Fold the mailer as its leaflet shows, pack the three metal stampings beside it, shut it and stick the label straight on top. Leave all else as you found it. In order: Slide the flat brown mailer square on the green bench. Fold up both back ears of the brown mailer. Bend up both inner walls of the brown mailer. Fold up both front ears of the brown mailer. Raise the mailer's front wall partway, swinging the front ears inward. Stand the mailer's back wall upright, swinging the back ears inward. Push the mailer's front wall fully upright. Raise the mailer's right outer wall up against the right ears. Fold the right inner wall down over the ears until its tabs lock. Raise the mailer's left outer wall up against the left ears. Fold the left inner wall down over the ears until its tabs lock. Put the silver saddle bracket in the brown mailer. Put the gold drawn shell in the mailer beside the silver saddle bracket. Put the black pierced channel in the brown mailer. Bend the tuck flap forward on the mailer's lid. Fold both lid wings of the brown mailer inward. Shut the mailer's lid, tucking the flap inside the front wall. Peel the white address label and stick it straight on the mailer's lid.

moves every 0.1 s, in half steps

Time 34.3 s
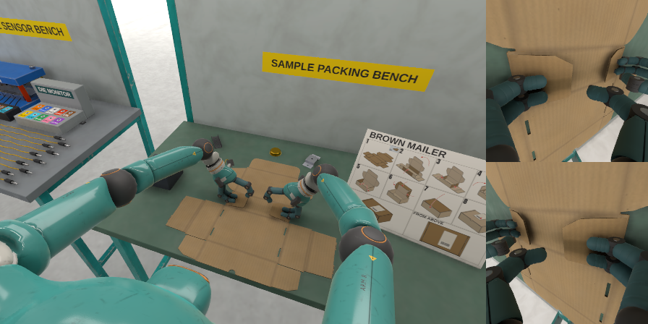C541 R528680400447582520577557471048t500467629i512531631m488532631e555613317 L497681410553582480577443471047t500533630i512468630m488468631e421617364

R498510499496500489500 L501510498502500510500
R501504498496500489500 L498506499502498510500
R505496498496500489500 L495498502504498511500i500500501
R519476494495500488500 L480478508505500512500
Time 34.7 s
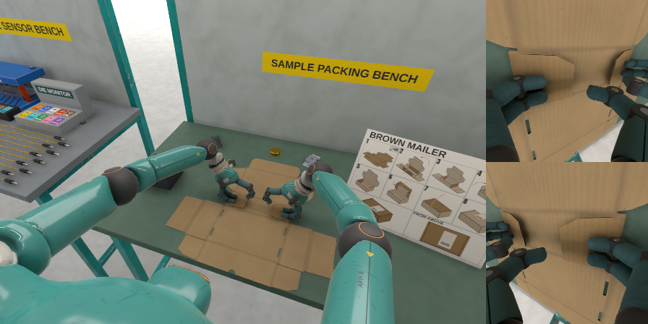C541 R528681400453587518581550470048t500467629i512532631m488533631e555611318 L496682410547587483581450470048t500533630i512468630m488468631e422616365

R532462489494500486500 L467462513505500513500m500497500
R548474484494500481500m500501500 L454474517506500519500
R551498478491500478500m500499500 L449498517507500521500m500502499
R539508484493500483500m500498500 L461508512505500518500
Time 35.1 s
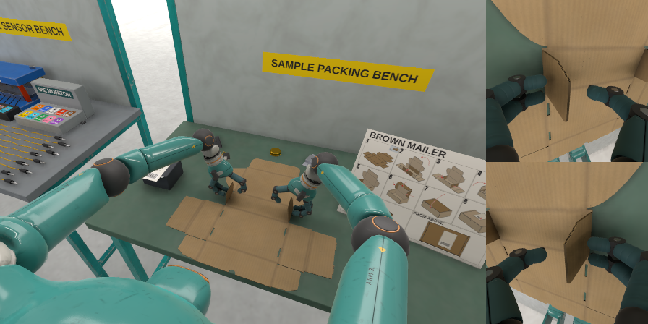C541 R537676396465593513587537467049t500467629i512532631m488534631e560605317 L487677414535593487587463468049t500533630i512468631m488465631e417611367

R518506486496500489500 L475506501504500511500
R496506462498500495500e537484478 L479504470502500505500
R482504437499500497500 L472504439501500503500
R488504420 L458504430
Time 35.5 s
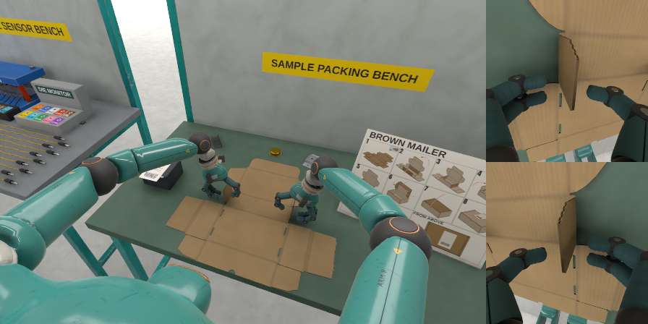C541 R538677389471595512589532467048t500467629i512532631m488532631e568601312 L481678408530595489589468467048t500533630i512468631m488467631e407611368

R508506417 L442506442
R536508422 L424508465
R563510431 L408510488
R578510436500500504500 L397510501497500496500
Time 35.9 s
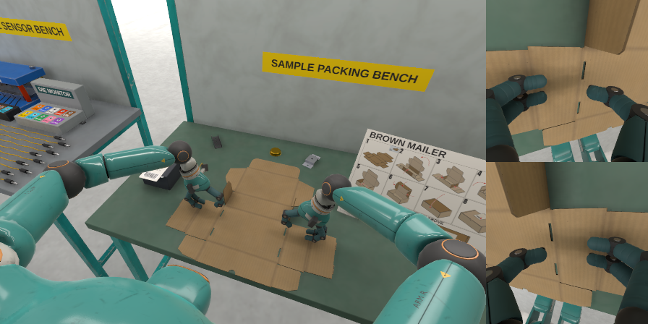C541 R544678372471595512589531467048t500467629i512532631m488532631e581599298 L466679400530595490589469467048t500533630i512468631m488467631e387612366

R583510436 L394510506
R578514441500500504500 L403514506
R569518451 L417520506498500499500
R546524465 L440526504
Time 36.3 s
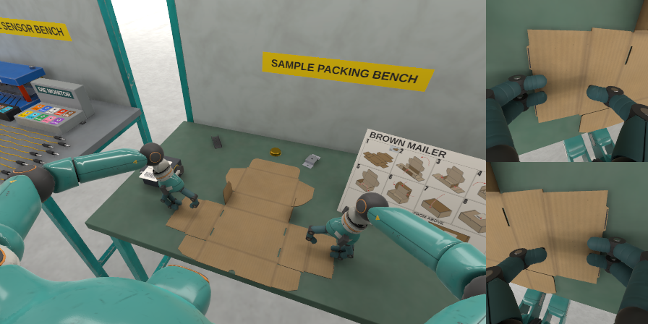C541 R561681360468594512588534467048t500467629i512532631m488532631e590599284 L445682401532594489588466468048t500533630i512468631m488467631e372611360

R520528486 L472528502498500499500
R501524498 L498522499
R494512504 L508512497
R487508505 L514510494i500499500
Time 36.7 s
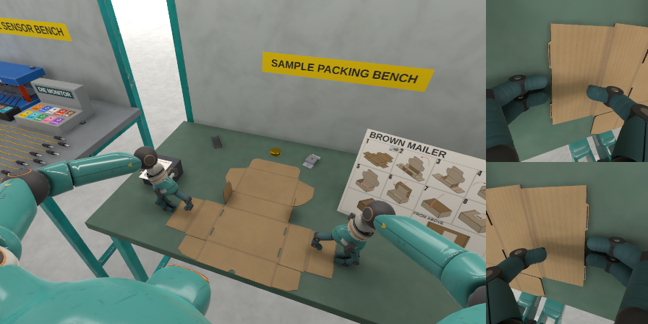C541 R563684358469594512588534467047t500467629i512531630m488531630e590600283 L442685402532594489588466468047t500533630i512469630m488468630e370612359

R477506506 L522508491
R477506506 L522508491i500498501
L517506493
L514508494499502497500m500501502
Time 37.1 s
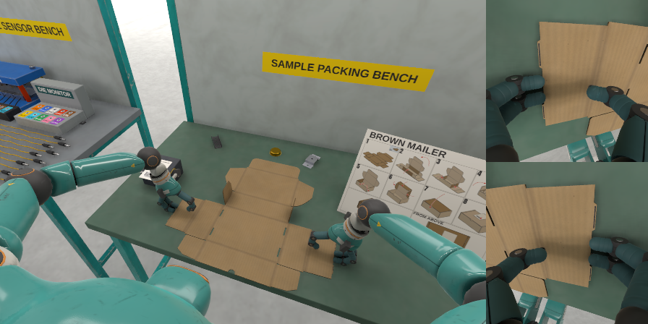C541 R561684359470595512588533466050t500467629i512534630m488534630e589600284 L444685401531594489589467468050t500533630i512466630m488466630e372612360

Lm500503502
Ri500497501m500497501 Li500503502
R487498505 L513500495i500503501m500504502
R484480505i500496501m500496501 L516482495i500504501
